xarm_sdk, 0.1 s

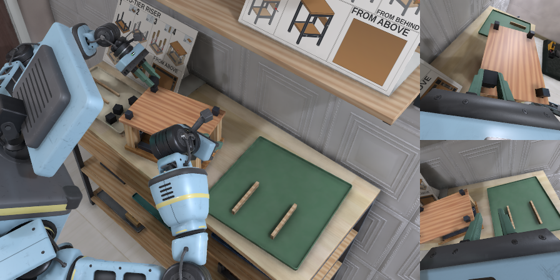R 584 -161 288, 72 27 -64, 35 -94 -1, 36. L 608 249 196, 40 -68 -61, -87 -50 -1, 28. Base. Camera 157 -818 1158, 36 56 -74, 85 -53 1
right.set_servo_cartesian([584.0, -160.7, 287.7, -179.4, -49.9, 19.9])
right.set_gripper_position(277)
left.set_servo_cartesian([608.3, 248.9, 195.9, -179.5, -52.3, -60.4])
left.set_gripper_position(218)
base.move(0.0, 0.0, 0.0)

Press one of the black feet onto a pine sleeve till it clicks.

right.set_servo_cartesian([584.0, -160.8, 287.7, -179.4, -49.9, 19.8])
left.set_servo_cartesian([608.3, 248.8, 183.1, -179.5, -52.3, -60.4])
left.set_gripper_position(0)
base.move(0.1, 0.1, 0.0)
